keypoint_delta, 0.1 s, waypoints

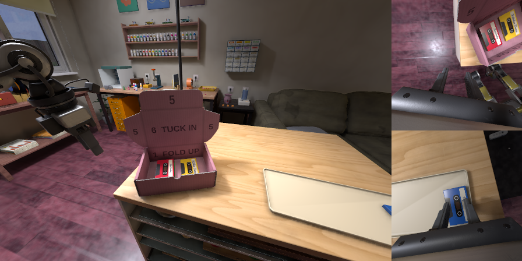R 544 317 168, 10 91 40, 97 0 -26, 33. L -279 208 289, 9 99 14, 86 0 -51, 40. Base. Camera 1168, 0 48 88, 100 0 0

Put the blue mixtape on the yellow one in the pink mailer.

R500500501504499499495500501 L501501501499499500499499500 B500500500
